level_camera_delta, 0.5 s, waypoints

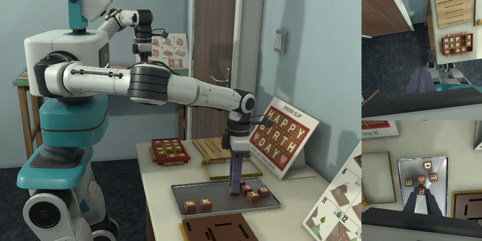R 167 530 954, 0 100 -1, 0 -1 -100, 26. L -142 344 1454, 0 100 0, 20 0 -98, 14. Base. Camera 562, 0 33 95, 100 -2 0

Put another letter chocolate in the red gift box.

R495466509501512500497 L500500500500500500500 B500500500
